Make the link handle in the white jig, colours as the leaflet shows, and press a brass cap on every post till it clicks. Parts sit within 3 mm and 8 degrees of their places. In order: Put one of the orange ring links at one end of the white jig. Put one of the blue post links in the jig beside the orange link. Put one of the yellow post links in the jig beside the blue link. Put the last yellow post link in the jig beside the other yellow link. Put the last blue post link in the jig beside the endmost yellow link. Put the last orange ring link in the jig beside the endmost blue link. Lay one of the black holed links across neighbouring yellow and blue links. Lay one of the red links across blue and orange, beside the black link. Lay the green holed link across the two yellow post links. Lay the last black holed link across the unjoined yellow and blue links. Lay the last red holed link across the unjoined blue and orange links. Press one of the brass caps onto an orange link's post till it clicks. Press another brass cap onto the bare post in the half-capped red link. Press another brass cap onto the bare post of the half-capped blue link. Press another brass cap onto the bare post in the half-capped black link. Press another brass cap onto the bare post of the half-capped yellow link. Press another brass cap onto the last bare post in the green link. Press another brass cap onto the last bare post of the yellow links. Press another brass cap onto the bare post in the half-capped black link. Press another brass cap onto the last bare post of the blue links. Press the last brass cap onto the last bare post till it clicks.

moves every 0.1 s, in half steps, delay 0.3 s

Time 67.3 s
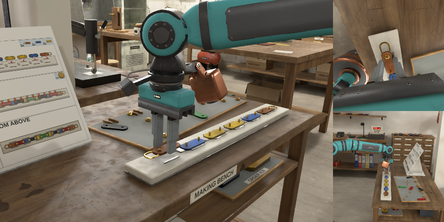C519 R499572407500600500427500568027

R502510500
hold
hold
hold
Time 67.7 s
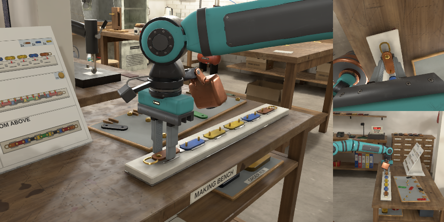C519 R499575407500600500427500568027

hold
R502498500500500500513
hold
hold
hold
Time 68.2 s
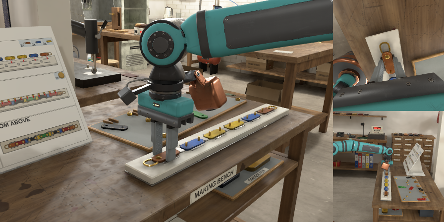C519 R499576407500600500427500568027

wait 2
R502484500
R502470500
R497460507500506502500
R490456519500512502500
R479462537500524500500
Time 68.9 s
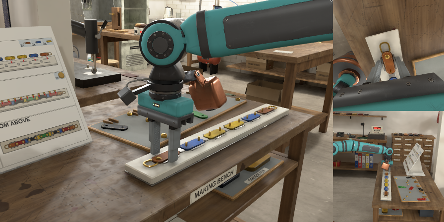C519 R499575407500600500427500568040

R470470553500532500500
R459478568500542500500
R453486579500546500500
R450492584500550500500
